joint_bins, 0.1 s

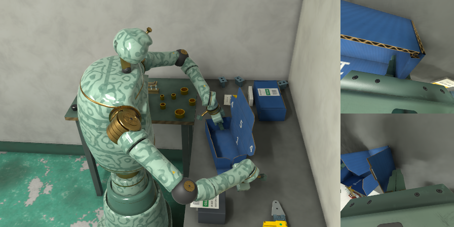R joints 60 41 -68 77 115 -80 43, 514 -189 31, -5 49 -87, 8 -87 -49, 0. L joints 77 42 -102 104 68 -77 102, 501 203 22, 34 4 -94, -9 100 1, 9. Torso joints 321. Base. Camera 260 -1200 1222, -2 79 -61, 100 -2 -5

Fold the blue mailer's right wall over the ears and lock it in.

127 131 132 131 136 128 125 12 128 128 128 128 128 128 128 1 128 128 128 128
